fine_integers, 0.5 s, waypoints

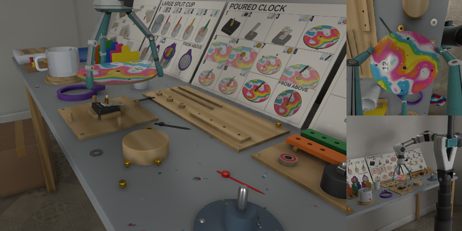R 454 100 108, 0 0 -100, -86 52 0, 175, tips 0 -100 197, 87 50 196, -85 49 198. Camera 179 -519 284, 53 75 -39, 82 -58 0
45364,9963,10786,15409,-27346,-45,17490,0,-10005,19657,8693,5033,19647,-8512,4920,19774

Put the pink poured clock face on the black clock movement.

42896,-1704,7443,15411,-27342,-54,17144,0,-8534,20134,6716,3870,20327,-6570,3746,20369
